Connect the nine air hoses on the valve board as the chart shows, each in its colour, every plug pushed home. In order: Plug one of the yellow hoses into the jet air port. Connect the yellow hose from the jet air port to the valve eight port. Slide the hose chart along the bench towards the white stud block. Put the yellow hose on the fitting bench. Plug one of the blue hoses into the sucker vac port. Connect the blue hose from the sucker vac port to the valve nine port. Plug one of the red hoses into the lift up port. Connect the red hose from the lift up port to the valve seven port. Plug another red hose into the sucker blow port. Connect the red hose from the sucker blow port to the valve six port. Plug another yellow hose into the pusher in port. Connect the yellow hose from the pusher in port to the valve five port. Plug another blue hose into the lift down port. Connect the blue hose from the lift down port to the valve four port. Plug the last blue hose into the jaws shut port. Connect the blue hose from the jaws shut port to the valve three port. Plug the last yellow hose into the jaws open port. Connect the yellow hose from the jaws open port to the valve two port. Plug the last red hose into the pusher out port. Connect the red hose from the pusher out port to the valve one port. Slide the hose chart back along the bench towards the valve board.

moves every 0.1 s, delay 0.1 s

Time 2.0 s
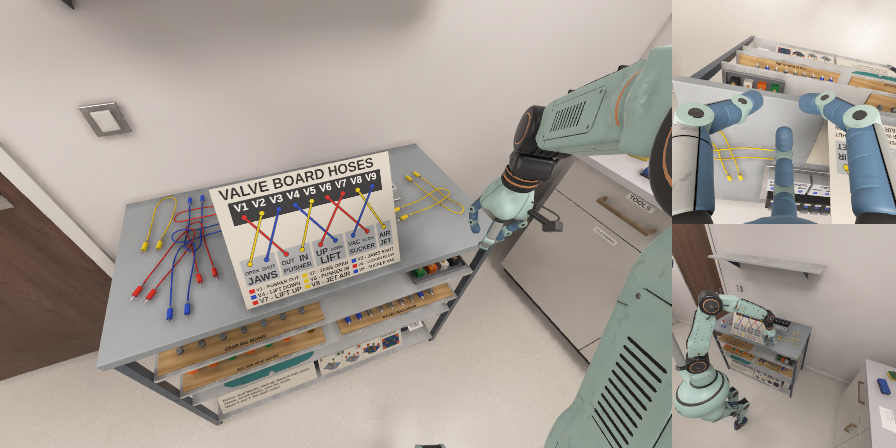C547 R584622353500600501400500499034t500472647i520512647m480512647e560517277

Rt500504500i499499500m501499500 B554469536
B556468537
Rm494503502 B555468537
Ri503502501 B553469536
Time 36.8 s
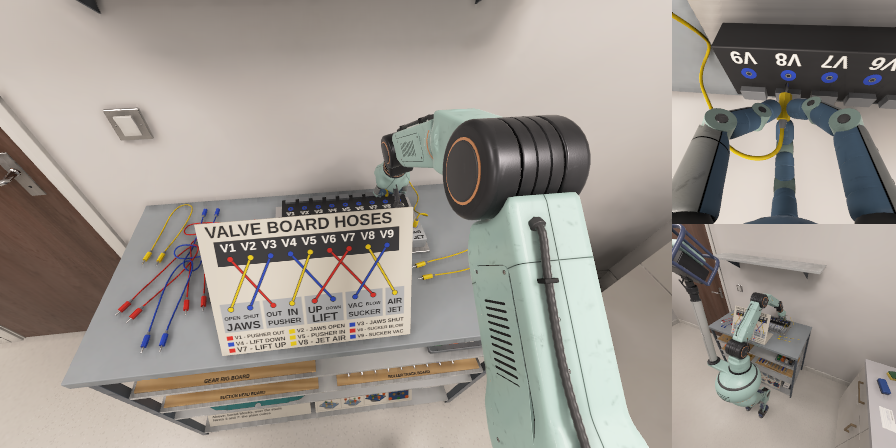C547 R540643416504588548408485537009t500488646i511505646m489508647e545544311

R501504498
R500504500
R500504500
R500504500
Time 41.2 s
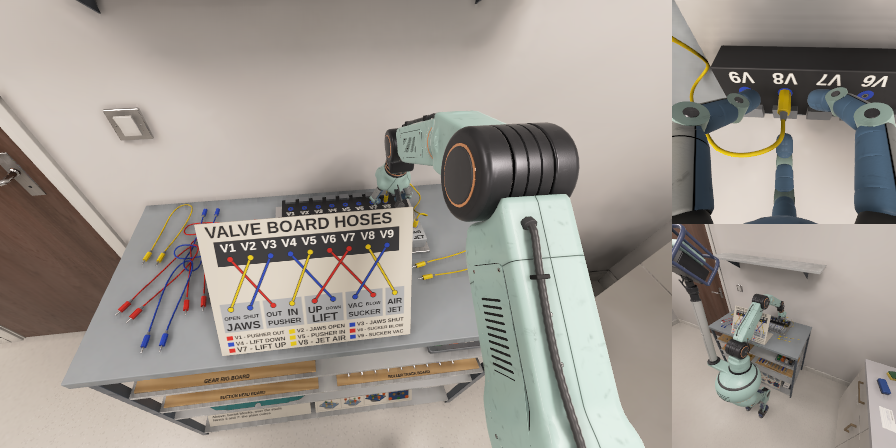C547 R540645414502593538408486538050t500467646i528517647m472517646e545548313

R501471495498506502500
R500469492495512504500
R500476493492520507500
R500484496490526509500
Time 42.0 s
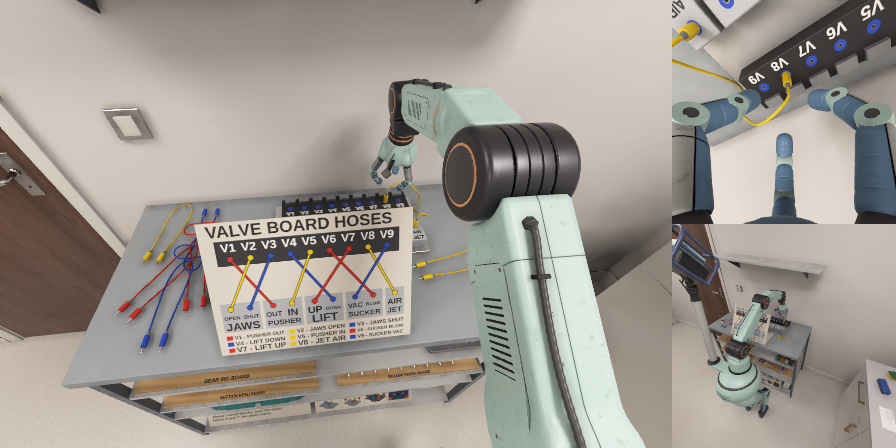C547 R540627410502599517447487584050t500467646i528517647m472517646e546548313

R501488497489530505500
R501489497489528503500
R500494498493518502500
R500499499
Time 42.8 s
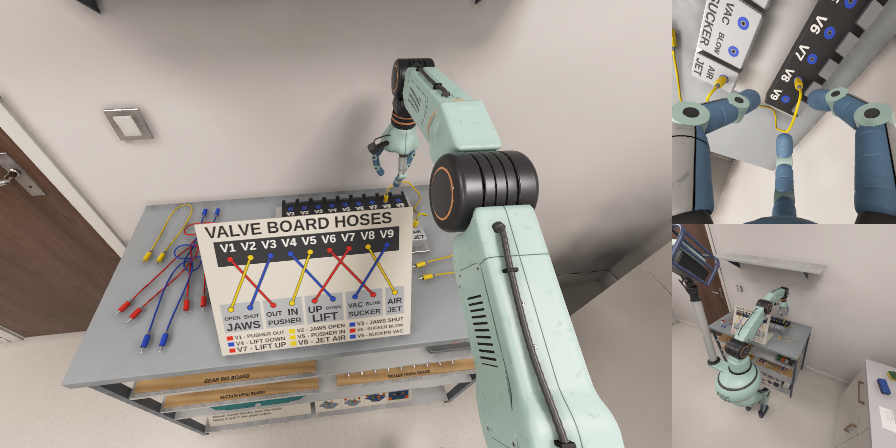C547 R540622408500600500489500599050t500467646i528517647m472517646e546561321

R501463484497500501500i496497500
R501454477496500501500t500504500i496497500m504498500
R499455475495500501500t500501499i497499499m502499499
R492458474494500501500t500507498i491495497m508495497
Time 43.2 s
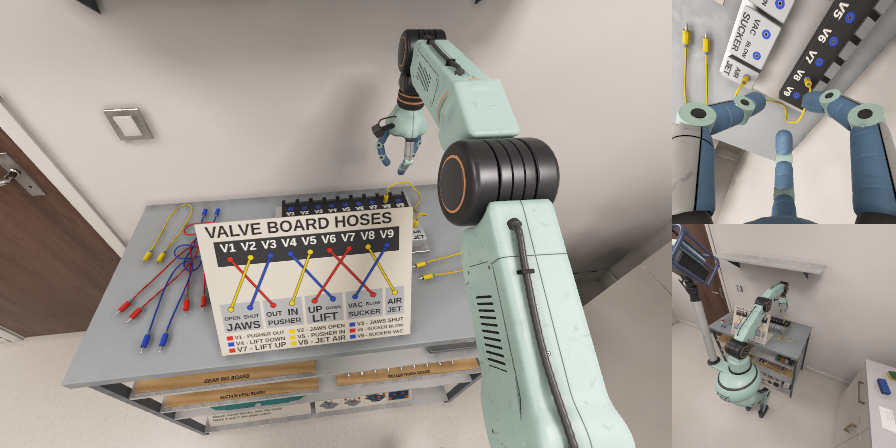C547 R541606400498600496490504599038t500473646i523513647m476514646e547554317

R484462473494500501500t500502499i496498498m503498499
R472472473493500500500t500508498i490494496m510494497
R462484474492500500500t500497502i503501502m497502502
R455494476492500500500t500503499i496498499m504498499
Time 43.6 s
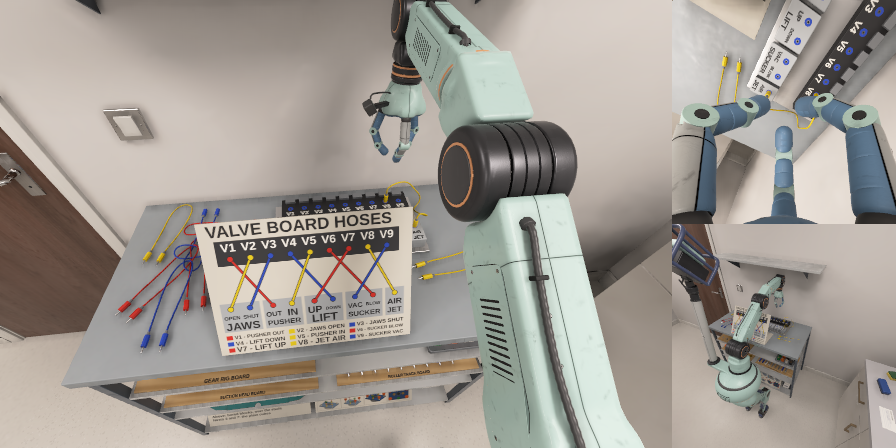C547 R532592389498599487490513599024t500479645i516509644m483510644e544547313

R454498477492500500500t500496502i506504503m495503503
R457500472493500499500
R461501467493500499500i505503502m496502502
R464500463494500499500
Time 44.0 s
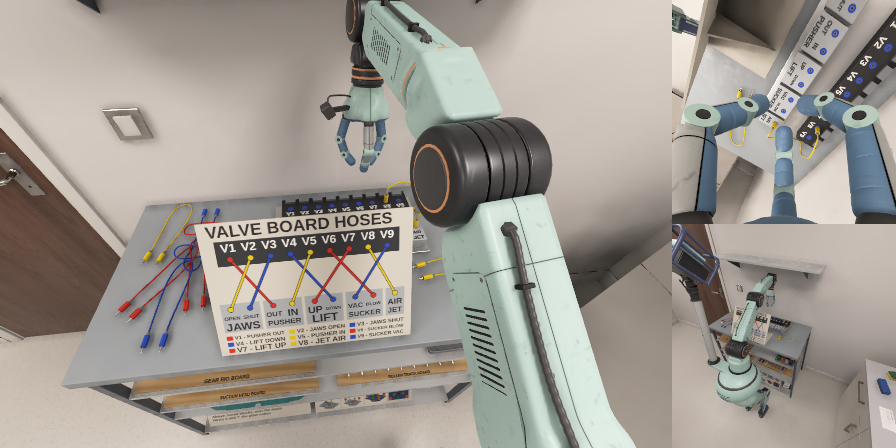C547 R513591377499597477490523597032t500476646i520512646m480512647e536545309

R465500463494499499500
R464500462494499499500
R465500462494500499500
R465501462494500498500
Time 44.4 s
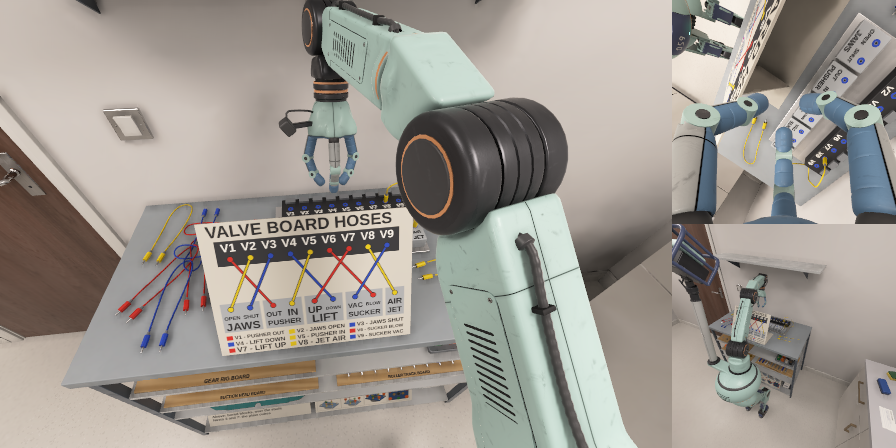C547 R497591361501595469490531594034t500475647i521513647m478512647e530536301

R468502465494499498500
R480502479
R493501493
hold
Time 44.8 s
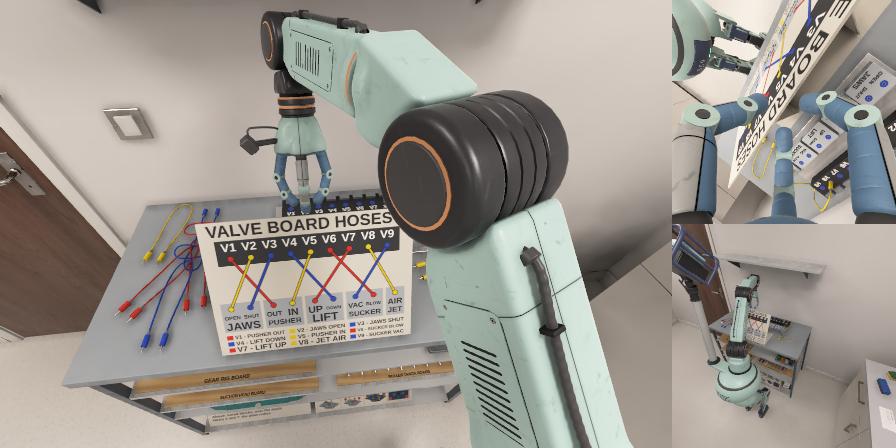C547 R487592349504593463490537592034t500475647i521513647m478512647e525533295

hold
R501507498
R501514496
R501516496
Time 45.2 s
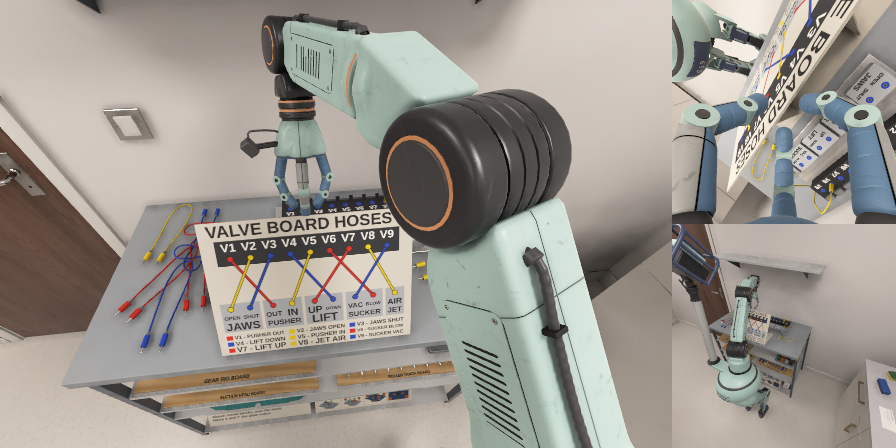C547 R487594348504593463490537592034t500475647i521513647m478512647e525533295

R501515496
R501516496
R501515496
R501509498
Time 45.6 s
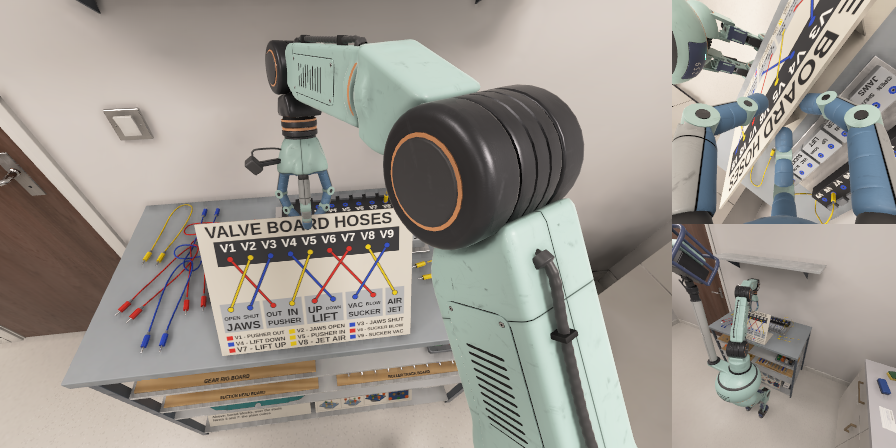C547 R487601346504593463490537592034t500475647i521513647m478512647e526531294

hold
R500501500
hold
Rt500505500i496497500m505497500
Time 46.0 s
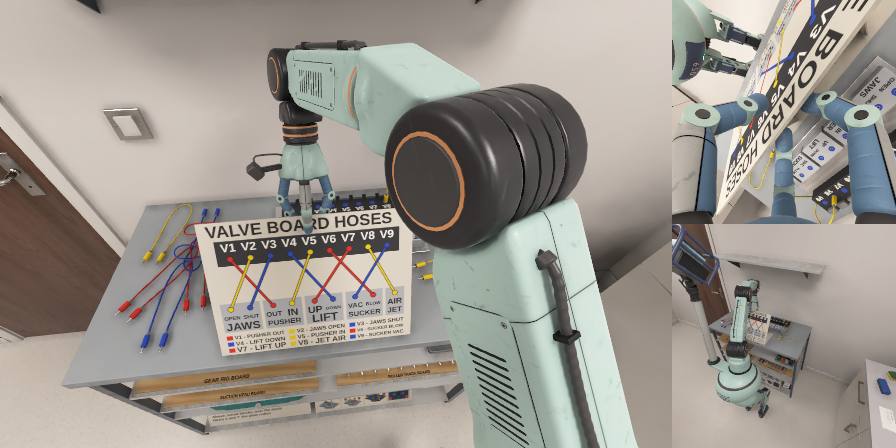C547 R487602346504593463490537592034t500475647i521513647m478512647e526531293

hold
Rt500505500i496497500m505497500
Rt500505500i495497500m505497500
Rt500505500i495498500m505497500
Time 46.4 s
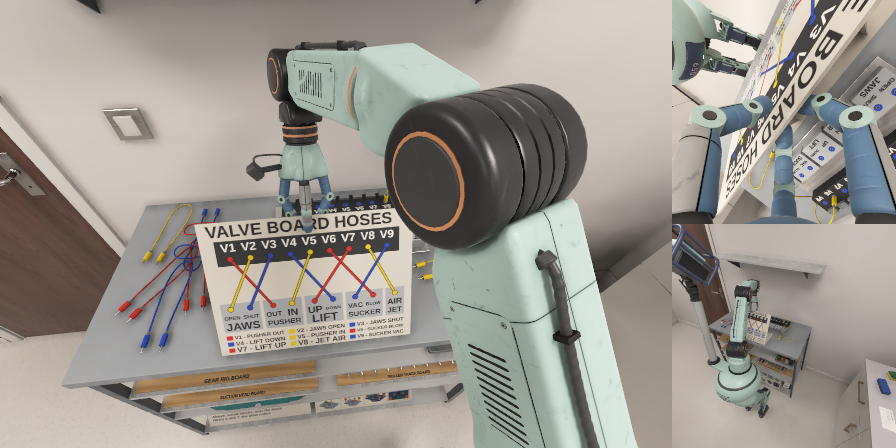C547 R487602346504593463490537592024t500480647i518510647m483510647e526531293

Rt500505500i495497500m505497500
Rt500505500i495497500m506497500
Rt500505500i495497500m505497500
Rt500505500i495497500m506497500
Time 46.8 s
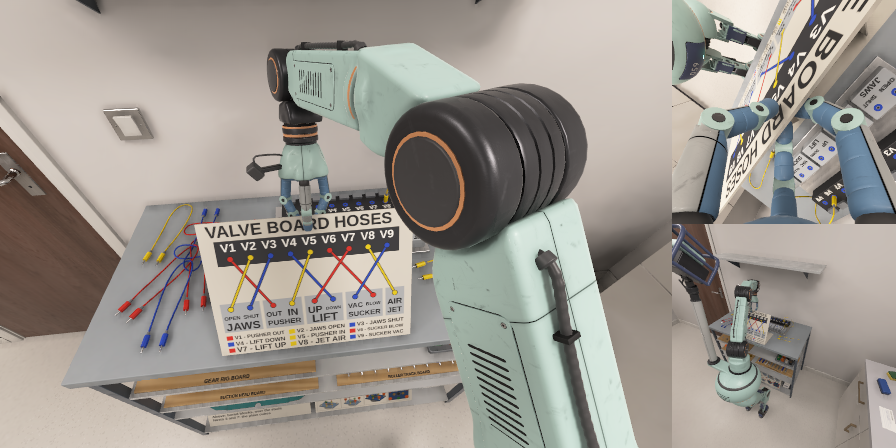C547 R487602346504593463490537592011t500486647i512507647m489507647e526531293

Rt500505500i495497500m506496499
Rt500501500i494497499m506496499
Ri494496499
Rt500512494i486491491m515490490
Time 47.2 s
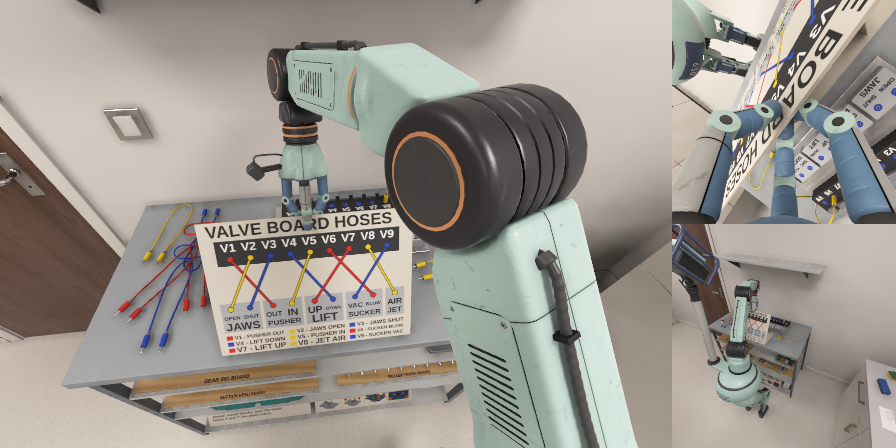C547 R487602346504593463490537592004t500489648i508505648m493505648e526531293

Rt500523486i475484478m526484477
Rt500530479i467480466m534480465
R500499500i468481468
Rt500529480m533480467
hold
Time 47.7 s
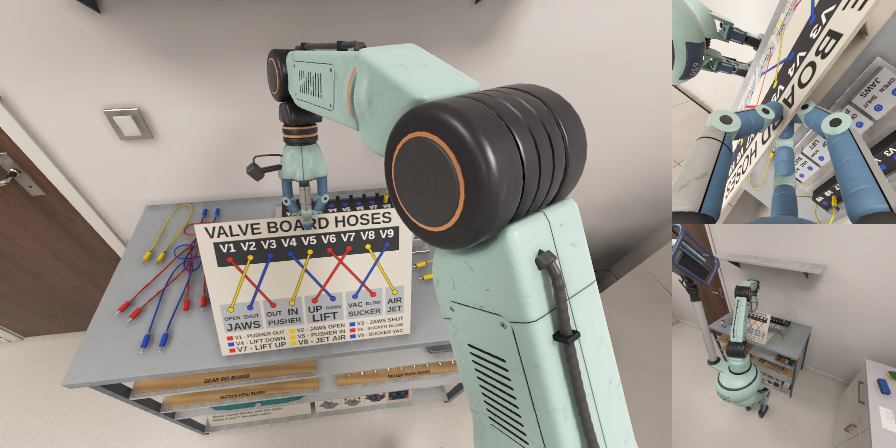C547 R487602346504593463490537592000t500491646i505504646m495504646e526531293

hold
R508500485500499500500
R516500471500498500500
R523499467500496500500
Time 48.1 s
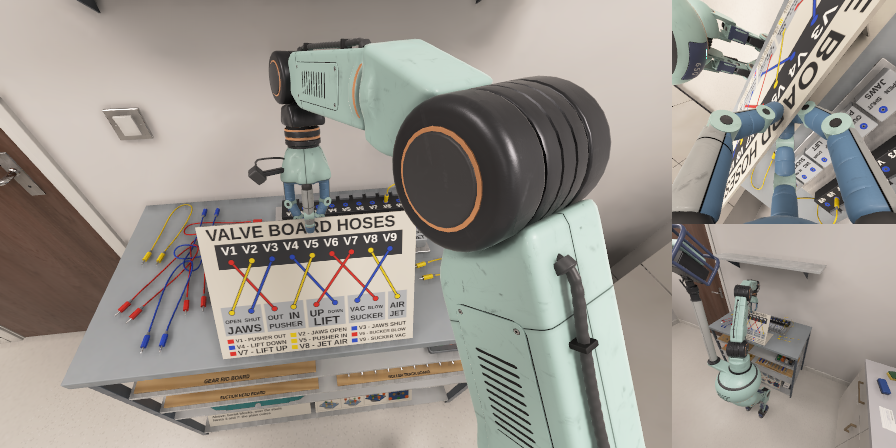C547 R490602342504593463489538592000t500492646i505504646m495504646e527529291

R528499473500494500500
R533500485500493499500
R537500494500493499500
R538500501500495500500
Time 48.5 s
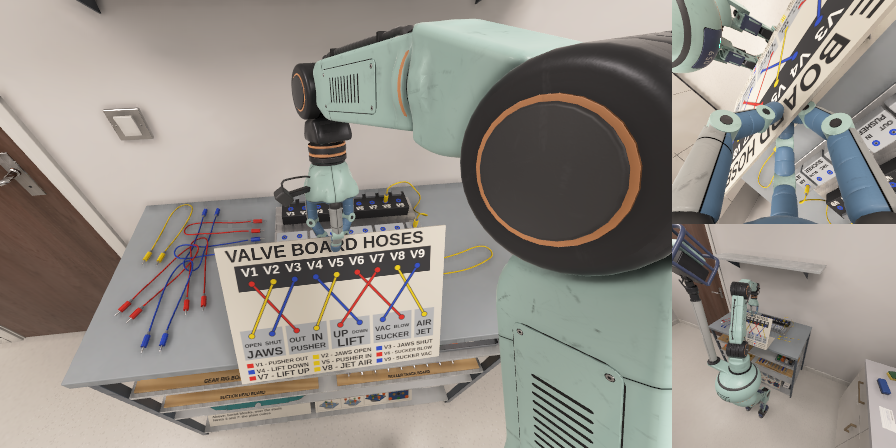C547 R502602332507593463481537591000t500492646i505504646m495504646e534520281

R539499504500497500500
R540499505500498499500
R539500504
R539500505
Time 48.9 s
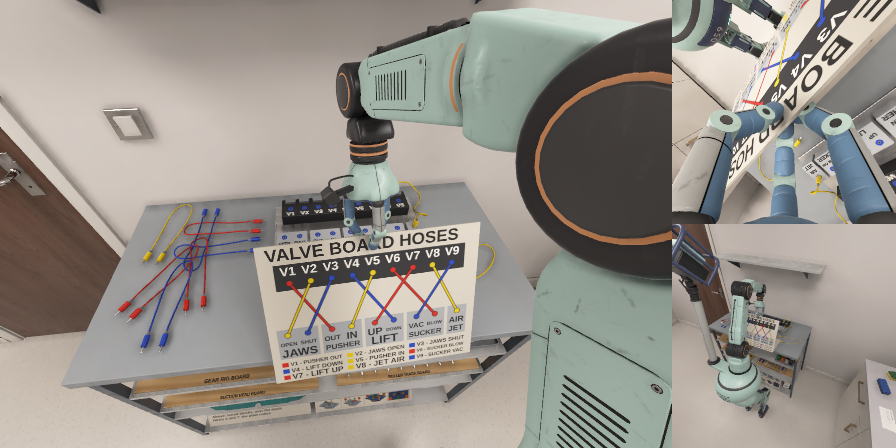C547 R519602334509593464477537590000t500492646i505505646m495504647e540517278

R539500505500499500500
R539500505
R539500505500499499500
R539500505
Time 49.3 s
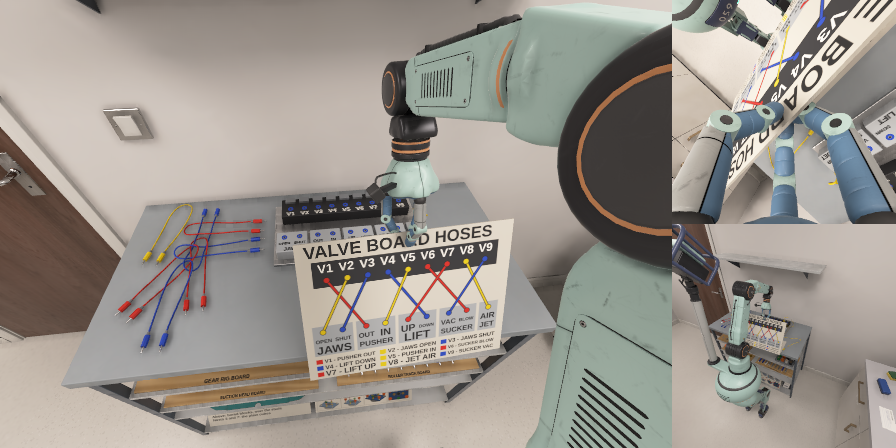C547 R536602336508593463477538590000t500492646i505505646m495504646e545516277

R539500505501499499500
R539500505501498499500
R539500505
R538500506
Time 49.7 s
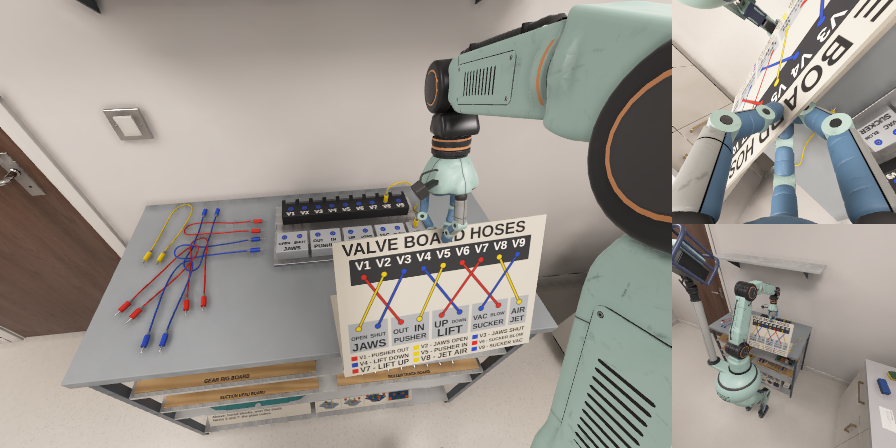C547 R553602338509593464475537590000t500492646i505505646m495504646e550516277

R539500507
R539500507500499499500
R539500506
R539500506
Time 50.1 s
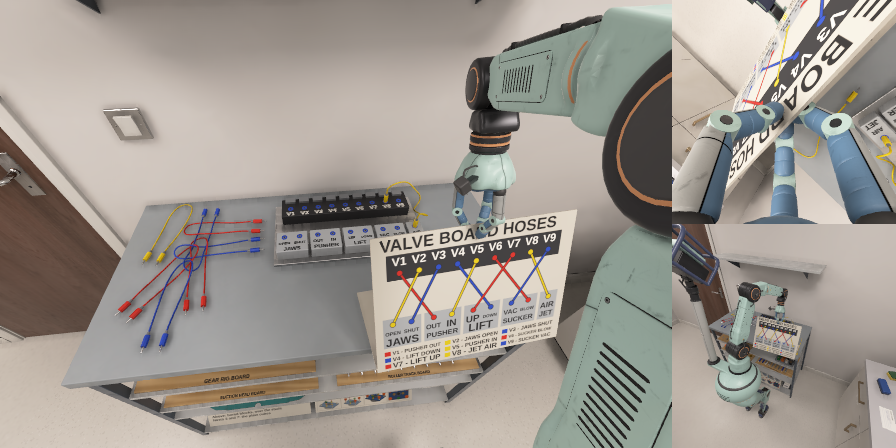C547 R570602340510593464475537589000t500492646i505505646m495504647e554517280

R539500506500499500500
R539500507500498500500
R539500507
R538500506501499499500
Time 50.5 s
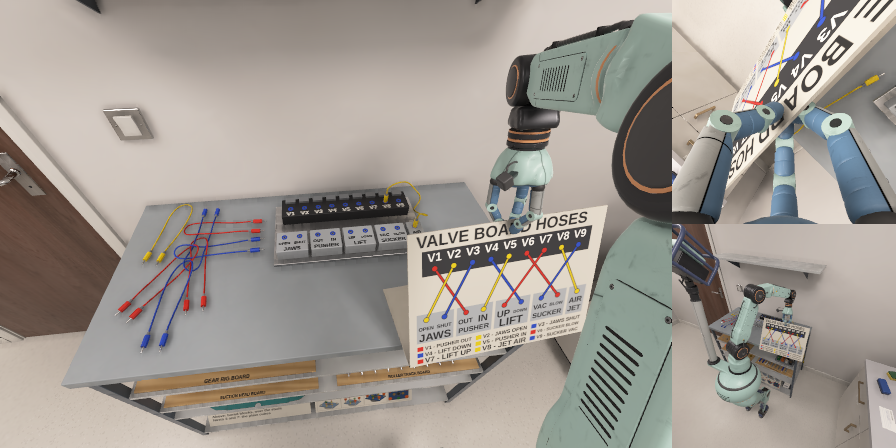C547 R587602343509593464473538589000t500492646i505505646m495504646e560520284

R536500505
R523500503500499499500
hold
hold
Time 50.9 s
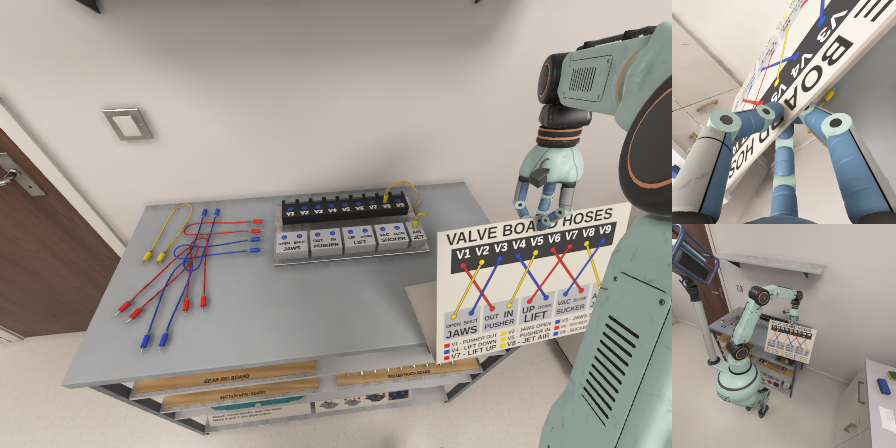C547 R599602345510593464473538589000t500492646i505505646m495504646e565523287

R499500500
hold
hold
hold
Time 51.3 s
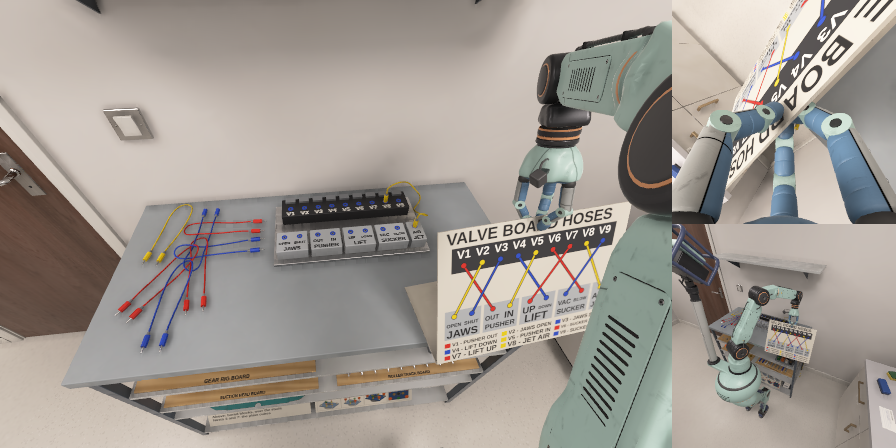C547 R599602345511593464473538589000t500492646i505505646m495504646e565523287

hold
hold
hold
hold
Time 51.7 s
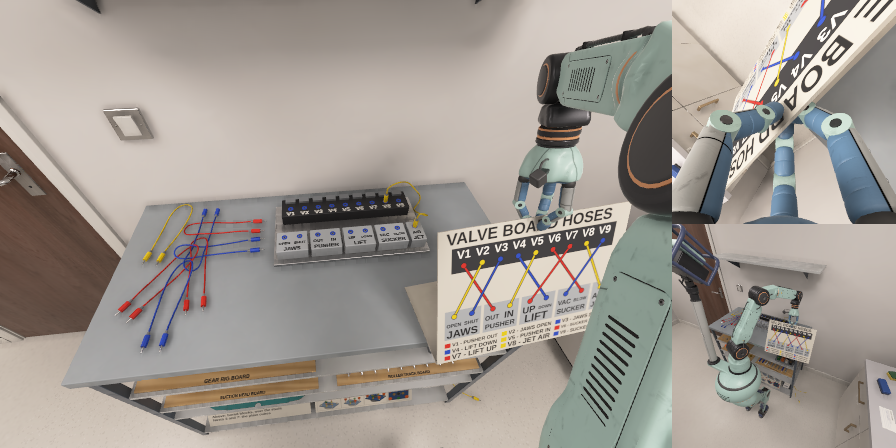C547 R599602345511593464473538589000t500492646i505505646m495504646e565523287

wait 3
Rt500516490i481488485m521488484
Rt500502499i498499499m502499499
Rt500498500i502501500m499501500
Rt500496500i503502500m497501500
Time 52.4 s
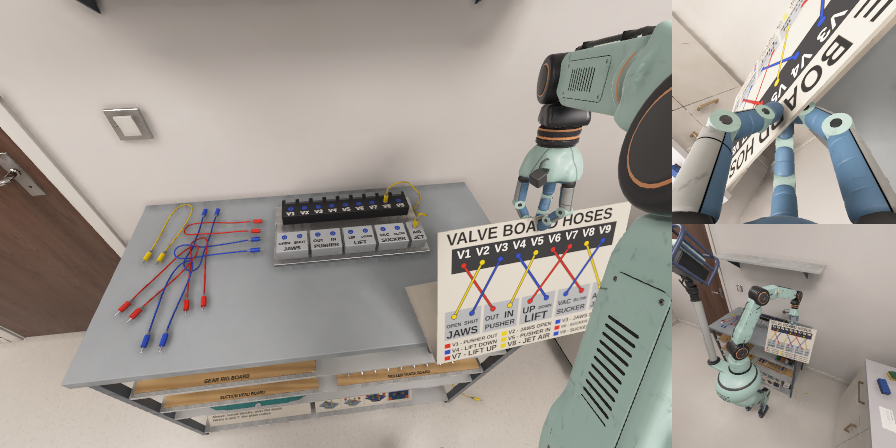C547 R599602345511593464473538589000t500491646i505505646m494504647e565523287

Rt500491499i508504499m491504499
Rt500484500i513506500m487506500
Rt500489500i513505500m488506500
Rt500495501i508503501m493504500
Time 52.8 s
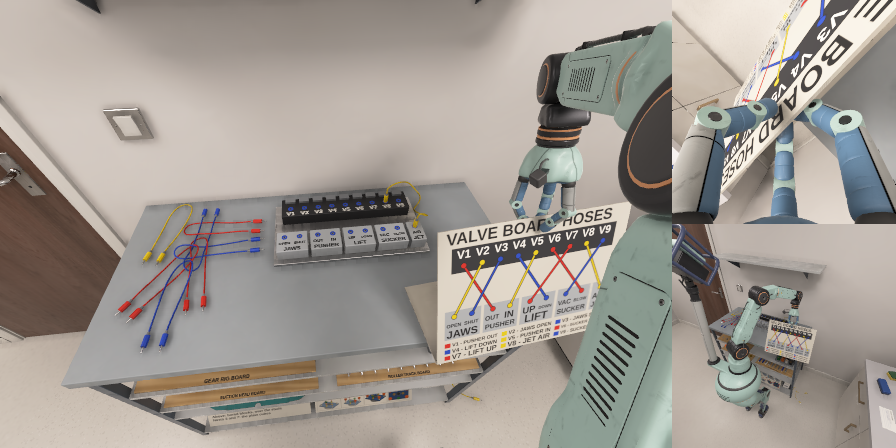C547 R599602345511593464473537589016t500482646i512509646m487508646e565523287

hold
hold
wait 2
R500498501
R499495502
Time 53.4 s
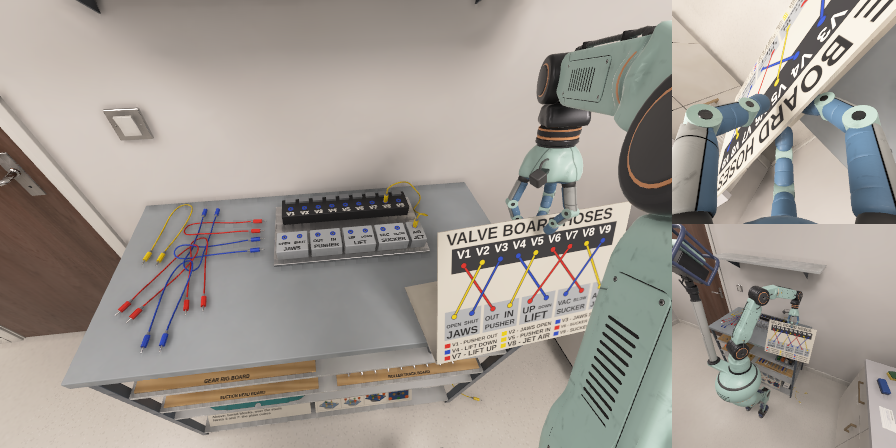C547 R599602345511593464473537589030t500477647i520512647m480511647e565523287

R498489505
R498480508
R495474504502497502500
R491473493505492505500
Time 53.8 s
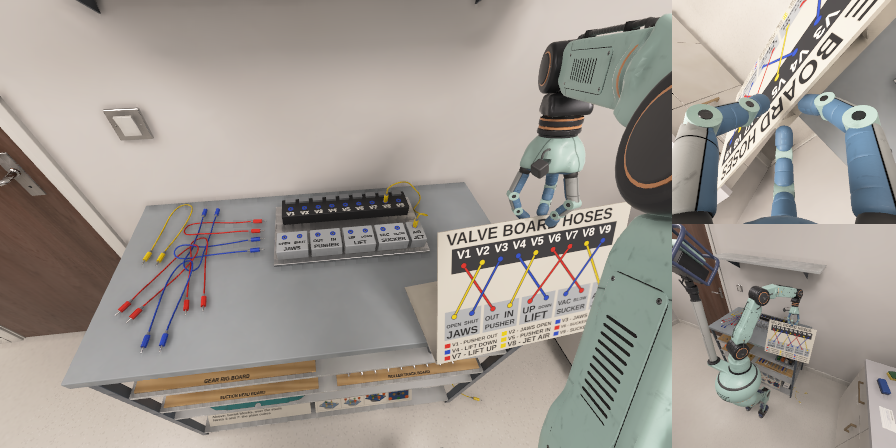C547 R598597347511593464473537589030t500477647i520512647m480511647e565523288

R489476481509486508500
R489484473513479511500
R490491469516476511500
R490494468518475508500
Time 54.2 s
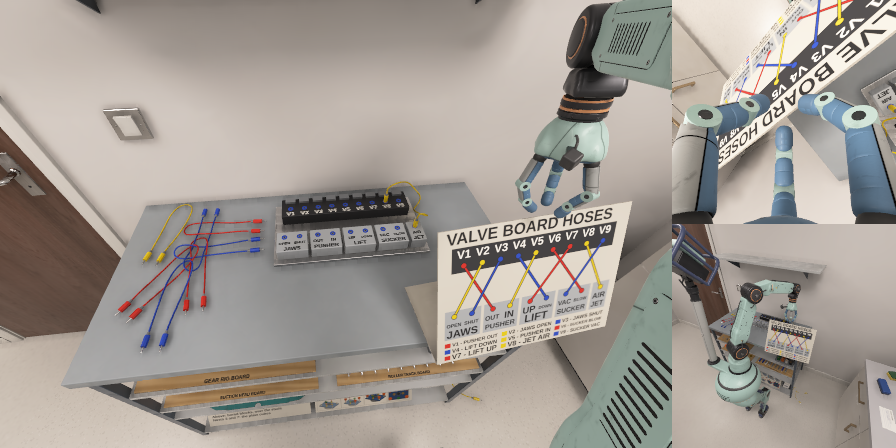C547 R594588341506597478451522585030t500477647i520512647m480512647e561514273

R491496473516479505500
R495498486508489502500
R499499497502497501500
R501500502
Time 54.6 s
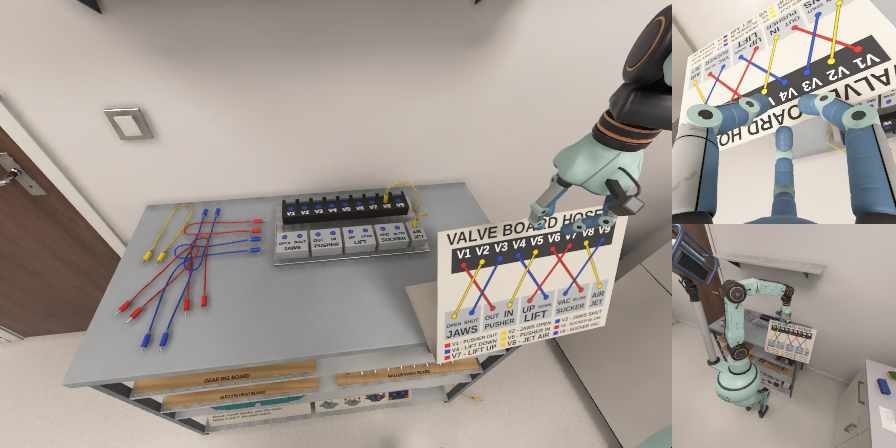C547 R590586331500600500428500570030t500477647i520512647m480512647e554508254

hold
hold
B499498501
B498495503
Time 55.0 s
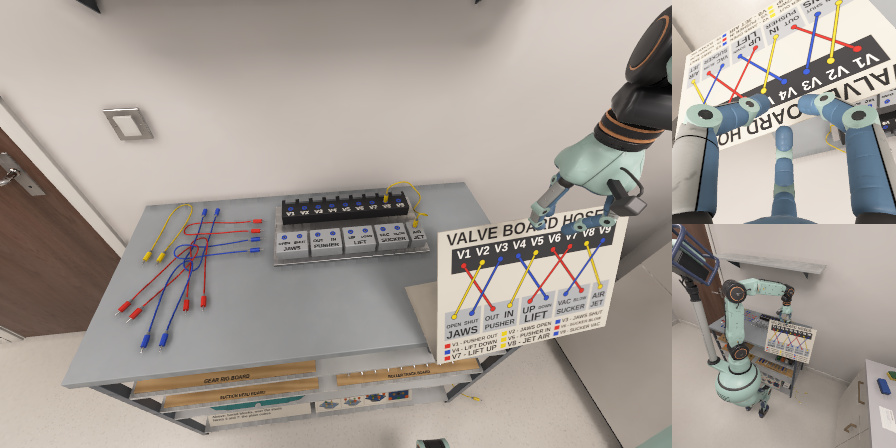C547 R590586331500600500428500570030t500477647i520512647m480512647e554508253

B497492505
B496489507
B496486509
B495484510
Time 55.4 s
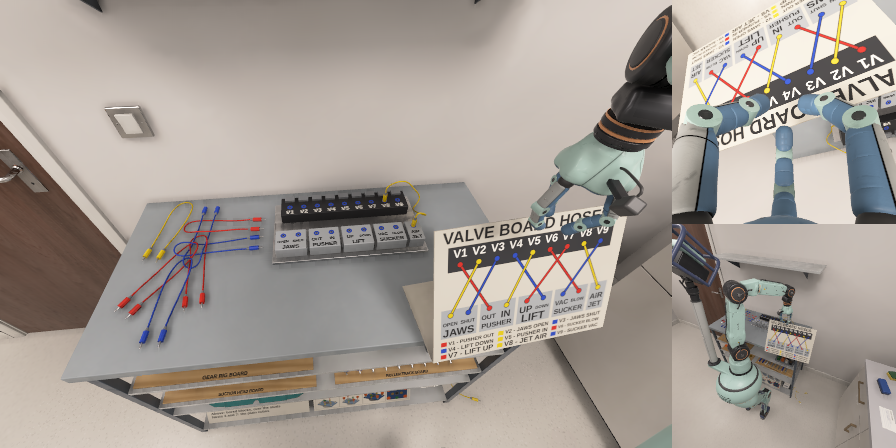C547 R590586331500600500428500570030t500477647i520512647m480512647e554508253

B494481511
B493479513
B493476515
B492474516
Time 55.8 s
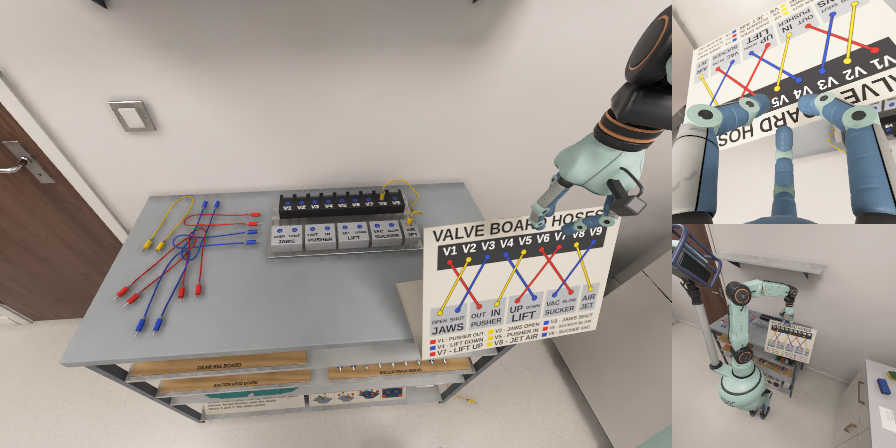C547 R590586331500600500428500570030t500477647i520512647m480512647e554508253

B491472517
B491470519
B490468520
B490466521
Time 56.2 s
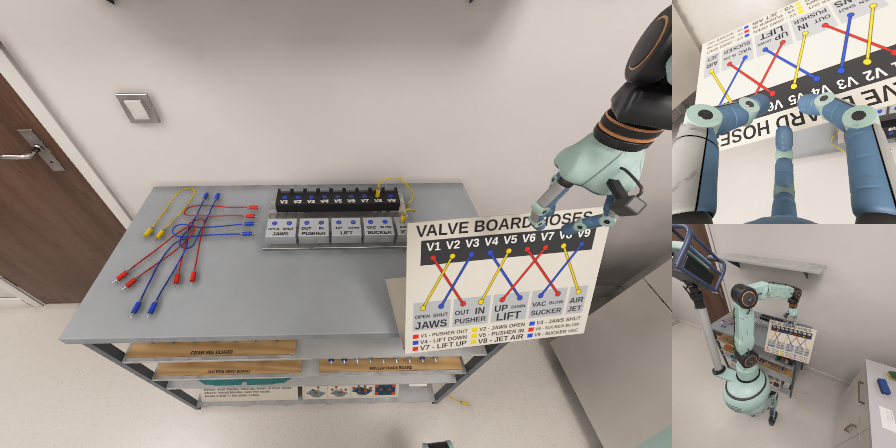C547 R590586331500600500428500570030t500477647i520512647m480512647e554508253

B489465521
B489464522
B489463523
B489462524
